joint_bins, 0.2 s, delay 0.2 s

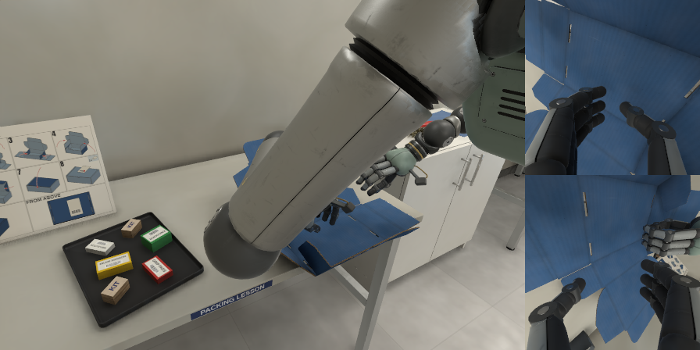R joints -2 34 -9 102 -65 -15 -3, 456 -149 109, 29 68 -67, -16 73 67, 81, tips 0 -50 145, 23 49 147, 0 49 147, -23 49 147. L joints 19 27 -44 101 -67 -46 45, 429 36 62, 16 -37 -92, -29 87 -40, 20, tips 0 20 145, 23 -18 146, 0 -18 146, -23 -18 146. Torso joints 869. Base. Camera -91 510 577, 76 -43 -48, -48 -88 2

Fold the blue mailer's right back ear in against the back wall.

158 130 102 66 132 176 67 193 128 128 128 128 128 128 128 128 128 128 128 128 127 125 124 117 142 130 116 41 128 128 128 128 128 128 128 128 128 128 128 128 127 128 128 128
